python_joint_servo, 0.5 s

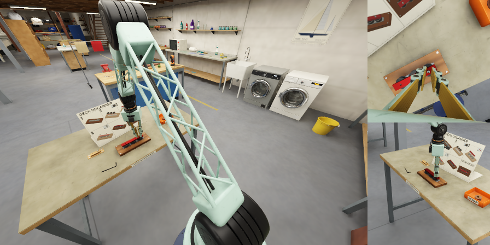R joints 5 46 98 0 36 -150, 840 -67 76, 0 0 -100, -57 -82 0, 17. Torso joints 166. Base. Camera 44 152 769, 59 -53 -61, -67 -74 0
arm.servo_j([0.082, 0.811, 1.704, -0.001, 0.631, -2.618])
arm.gripper.move(0.017)
torso.move(0.166)
base.move(0.000, 0.000, 0.000)

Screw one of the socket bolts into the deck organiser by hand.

arm.gripper.move(0.000)
